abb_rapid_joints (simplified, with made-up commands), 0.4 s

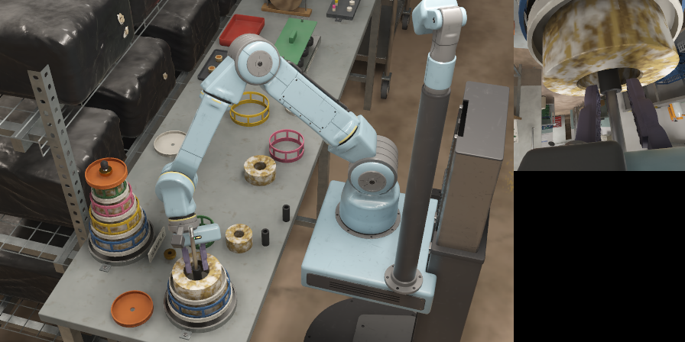R joints -8 39 34 111 15 40 64, 405 350 134, -29 49 -82, -87 -50 1, 26. Torso joints 515. Base. Camera -85 1289 1382, 24 -70 -68, -95 -30 -3
MoveAbsJ [-8.0,39.1,33.9,111.3,14.9,40.0,64.2], v10, fine, tool0;
g_MoveTo 25.9;
Set_torso [515.0];
Set_base [0.0,0.0,0.0];

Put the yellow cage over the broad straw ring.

MoveAbsJ [-4.2,36.9,33.8,111.5,13.6,43.7,61.7], v100, fine, tool0;
g_MoveTo 13.8;
